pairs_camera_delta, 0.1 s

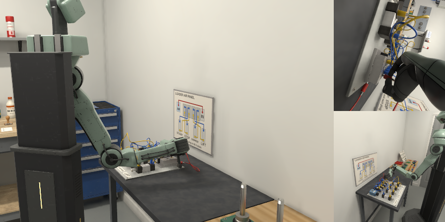R 29 235 1826, 33 25 91, -93 -9 35, 1, tips 25 41 129, 24 68 131, 8 54 76, -14 52 67. Base. Camera 651, 0 -98 -19

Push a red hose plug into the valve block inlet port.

position x=+0 y=+6 z=+1 rotation rx=-0.1 ry=+0.0 rz=+0.0 grip=-1 thumb thumb_x=+1 thumb_y=+7 thumb_z=-3 index index_x=+1 index_y=-6 index_z=-3 middle middle_x=+0 middle_y=+0 middle_z=+0 ring ring_x=+0 ring_y=+0 ring_z=+0 | base forward=+0 left=+0 turn_left=+0.0
